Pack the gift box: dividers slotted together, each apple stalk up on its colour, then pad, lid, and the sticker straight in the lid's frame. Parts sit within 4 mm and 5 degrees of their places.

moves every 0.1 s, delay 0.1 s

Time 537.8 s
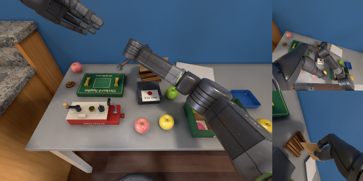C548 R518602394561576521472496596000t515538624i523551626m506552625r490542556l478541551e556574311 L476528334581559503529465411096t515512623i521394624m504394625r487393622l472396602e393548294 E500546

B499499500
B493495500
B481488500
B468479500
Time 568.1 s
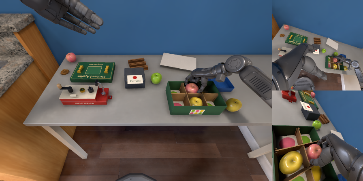C548 R576623367491600497430496571041t516507624i515581626m506545563r490543556l478542550e619577278 L476528334581559503529465411096t515512623i521394624m504394625r487393622l472396602e392548295 E500546

hold
Rt500514499
R500499499
hold
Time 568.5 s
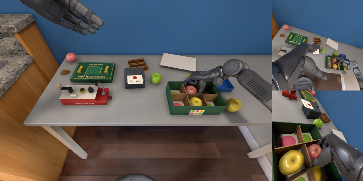C548 R576626367491600498430496571041t516507624i515581626m506545563r490543556l478542550e619578278 L476528334581559503529465411096t515512623i521394624m504394625r487393622l472396602e392548295 E500546

hold
Rt500510500i501491499
R499497499t500502500i500498500
Rt500499500i500501500
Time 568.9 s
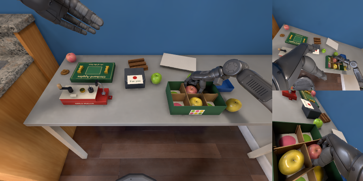C548 R576626367492600498430496571041t516507624i515581626m506545563r490543556l478542550e619578278 L476528334581559503529465411096t515512623i521394624m504394625r487393622l472396602e392548295 E500546

R499495499
R499487499
R500477499
R500467499t500502500i500503500m500499504r500498503l500498503
